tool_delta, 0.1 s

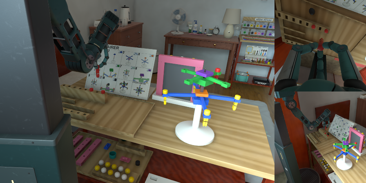R -195 335 1029, -8 100 1, 82 7 -56, 15, tips 0 -15 151, 14 8 151, -13 8 151. Base. Camera 1340, 1 42 91, 100 -3 0

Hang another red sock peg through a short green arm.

R505558479502503531486t500512494i485491491m516491490 B500500500
